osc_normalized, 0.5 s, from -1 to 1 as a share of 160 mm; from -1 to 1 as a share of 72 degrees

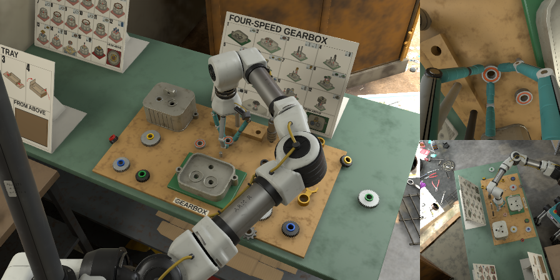R 663 -330 28, 0 0 -100, -22 98 0, 29, tips 0 -18 199, 19 11 199, -19 12 199. Base. Camera -278 -378 1157, 64 7 -77, 3 -100 -7

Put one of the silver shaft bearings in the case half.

[-0.409, 0.128, 0.284, 0.002, -0.001, 0.262, 0.84, 0.000, 0.000, 0.000, 0.000, 0.000, 0.000, 0.000, 0.000, 0.000, 0.000, 0.000, 0.000]
